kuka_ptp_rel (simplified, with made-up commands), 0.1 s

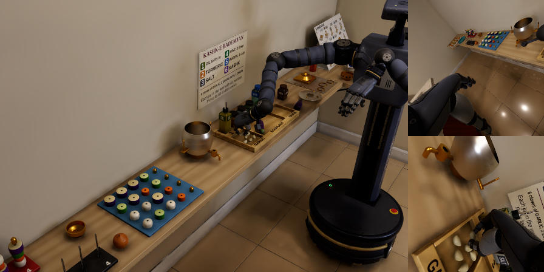R joints 76 54 -96 79 -132 92 -90, 542 -487 54, -31 -15 -94, 42 -91 0, 6, tips 16 32 124, 15 61 125, 7 44 66, -10 42 59, -21 41 53. L joints 86 18 -54 99 60 -101 45, 546 15 367, 0 0 -100, -93 37 0, 96, tips 15 12 123, 21 -106 124, 4 -106 125, -13 -107 122, -28 -104 102. Torso joints 676. Base. Camera 2120 470 1192, -68 -51 -53, -61 79 1

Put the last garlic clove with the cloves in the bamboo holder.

R: PTP_REL {A1 -0.94, A2 -0.61, A3 -0.20, A4 -1.08, A5 -0.25, A6 -1.04, A7 0.37}
R: GRIP(0.0)
L: PTP_REL {A1 0.00, A2 -0.03, A3 -0.02, A4 -0.10, A5 -0.02, A6 0.04, A7 -0.05}
